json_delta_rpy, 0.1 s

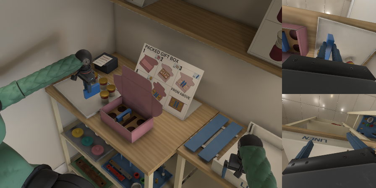R 597 -677 136, 0 0 -100, -1 100 0, 110. L 888 176 137, 0 0 -100, 47 88 0, 19. Base. Camera -239 -563 1225, 71 27 -65, 36 -93 0

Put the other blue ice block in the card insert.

{"left": {"position": {"x": -6.8, "y": -19.4, "z": 2.4}, "rotation": {"roll": 0.5, "pitch": -0.5, "yaw": 0.5}, "grip": 0.00}}
